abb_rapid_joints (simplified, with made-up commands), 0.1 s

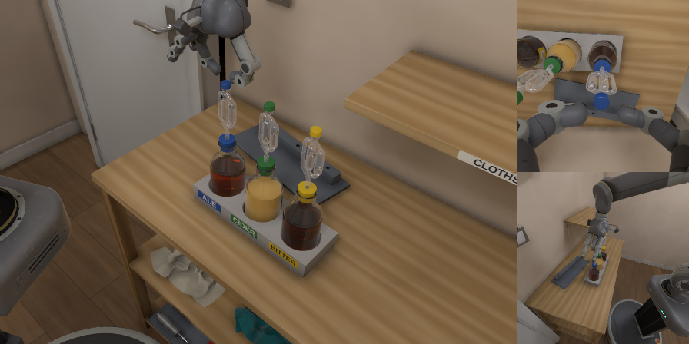R joints 50 8 16 106 -22 74 -118, 459 -275 340, 7 -3 -100, 44 90 0, 32, tips 0 -29 157, 30 124 158, 0 26 160, -30 124 157. Torso joints 769. Base. Camera -238 -528 754, 72 18 -67, 27 -96 3
MoveAbsJ [50.1,7.6,16.5,105.9,-22.4,73.9,-117.7], v10, fine, tool0;
g_MoveTo 31.5;
Set_thumb [0.0,-28.7,157.3];
Set_index [30.3,123.6,157.6];
Set_middle [0.0,26.1,160.3];
Set_ring [-30.3,124.4,157.3];
Set_torso [769.3];
Set_base [0.0,0.0,0.0];

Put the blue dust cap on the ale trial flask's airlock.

MoveAbsJ [50.0,7.0,16.4,104.2,-23.2,76.9,-118.8], v150, fine, tool0;
g_MoveTo 31.3;
Set_thumb [0.0,-29.2,157.4];
Set_index [30.3,124.5,156.8];
Set_middle [0.0,26.1,160.4];
Set_ring [-30.3,124.2,157.7];
Set_base [-0.1,0.0,0.0];
